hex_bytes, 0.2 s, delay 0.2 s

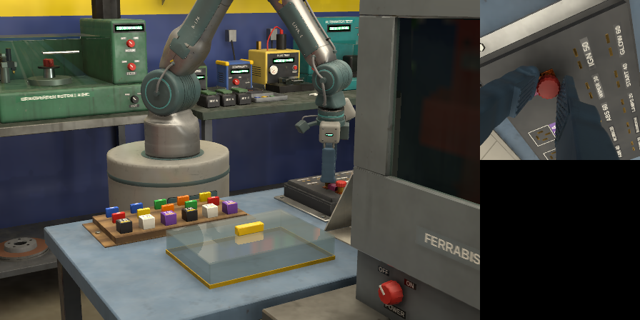R 219 424 1575, 0 99 11, 17 -11 98, 24. Base. Camera 499, 0 24 97, 100 0 0

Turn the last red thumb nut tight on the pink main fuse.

7BE7F47FF7E8782D3CCB2800800800
